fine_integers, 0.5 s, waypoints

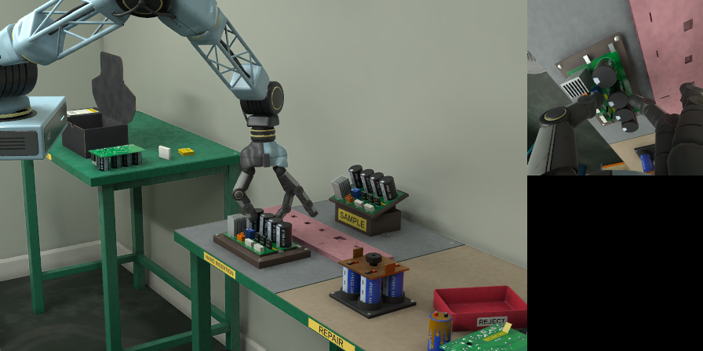R 675 -35 85, 2 -11 -99, 100 4 2, 41, tips 0 -31 175, 30 111 167, 0 33 178, -30 111 167. Base. Camera 536 -2034 748, 6 96 -27, 100 -7 0
67481,-3545,8520,21135,21955,-981,4135,0,-3132,17456,3034,11115,16732,0,3333,17815,-3035,11146,16720,0,0,0

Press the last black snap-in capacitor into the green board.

66414,-2170,14918,21143,21958,-992,6825,0,-4806,17594,3034,12368,15764,0,4631,17819,-3034,12349,15765,0,0,-1
